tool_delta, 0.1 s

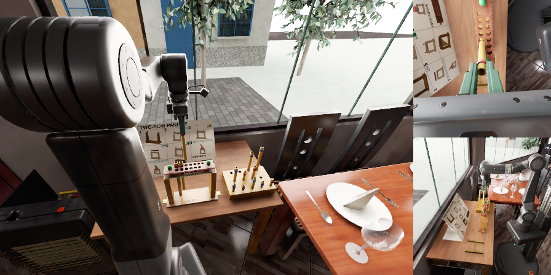R -93 342 525, 0 100 0, 17 0 -99, 13. Base. Camera 766, 0 59 81, 100 0 0

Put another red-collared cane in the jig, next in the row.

R500499504500500500495 B500500500
